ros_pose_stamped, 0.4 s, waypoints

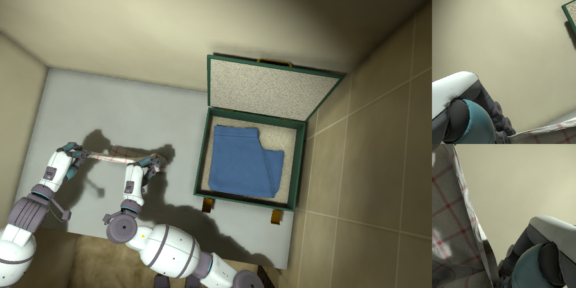R 722 -41 239, 43 -45 -79, 90 11 42, 0, tips 20 48 154, 30 64 155, 5 61 155. L 765 192 279, 43 -25 -87, -86 16 -48, 0, tips 18 -54 152, 31 -61 155, 5 -62 154. Base. Camera 629 -265 1330, 15 0 -99, -2 -100 0
right_pose: {position: {x: 0.7224, y: -0.0412, z: 0.2389}, orientation: {x: 0.666, y: 0.671, z: -0.008, w: 0.326}}
right_gripper: {position: 0.0000}
right_thumb: {thumb_x: 0.0203, thumb_y: 0.0480, thumb_z: 0.1545}
right_index: {index_x: 0.0298, index_y: 0.0645, index_z: 0.1555}
right_middle: {middle_x: 0.0054, middle_y: 0.0612, middle_z: 0.1546}
left_pose: {position: {x: 0.7650, y: 0.1922, z: 0.2785}, orientation: {x: -0.602, y: 0.755, z: -0.242, w: 0.094}}
left_gripper: {position: 0.0000}
left_thumb: {thumb_x: 0.0181, thumb_y: -0.0539, thumb_z: 0.1525}
left_index: {index_x: 0.0312, index_y: -0.0611, index_z: 0.1545}
left_middle: {middle_x: 0.0047, middle_y: -0.0619, middle_z: 0.1538}
base: {forward: 0.0000, left: 0.0000, turn_left: 0.000}

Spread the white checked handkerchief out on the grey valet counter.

right_pose: {position: {x: 0.6867, y: -0.0316, z: 0.2057}, orientation: {x: 0.678, y: 0.658, z: -0.017, w: 0.328}}
right_gripper: {position: 0.0001}
right_thumb: {thumb_x: 0.0259, thumb_y: 0.0847, thumb_z: 0.1380}
right_index: {index_x: 0.0285, index_y: 0.0405, index_z: 0.1447}
right_middle: {middle_x: 0.0069, middle_y: 0.0494, middle_z: 0.1482}
left_pose: {position: {x: 0.7297, y: 0.2029, z: 0.2407}, orientation: {x: -0.606, y: 0.754, z: -0.235, w: 0.098}}
left_thumb: {thumb_x: 0.0251, thumb_y: -0.0835, thumb_z: 0.1393}
left_index: {index_x: 0.0280, index_y: -0.0395, index_z: 0.1443}
left_middle: {middle_x: 0.0067, middle_y: -0.0527, middle_z: 0.1493}
base: {forward: 0.0000, left: -0.0001, turn_left: 0.000}
